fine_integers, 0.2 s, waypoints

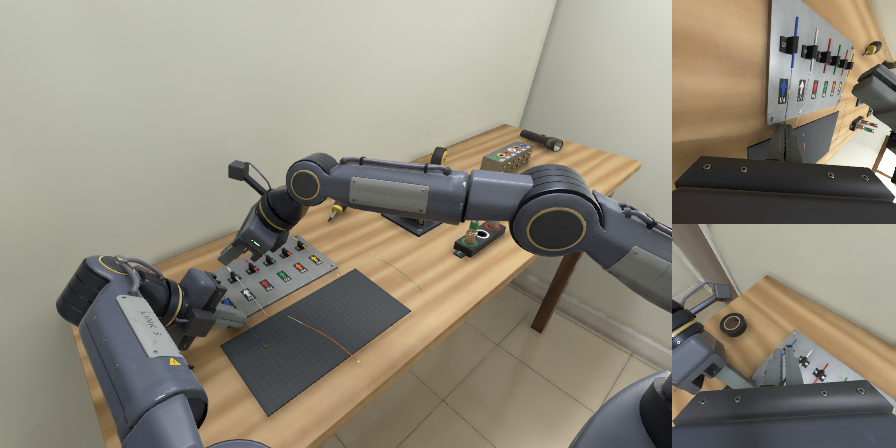R 705 246 98, 50 50 -71, 70 -71 0, 4. L 632 279 24, 1 -69 -72, 0 -72 69, 0. Camera 209 420 499, 63 -54 -56, -64 -77 1
70512,24633,9764,-24626,-10152,-10173,445,63210,27885,2369,23754,10,67,30

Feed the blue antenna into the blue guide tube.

70517,24635,9756,-24621,-10150,-10178,723,63345,27881,2350,23745,9,50,428
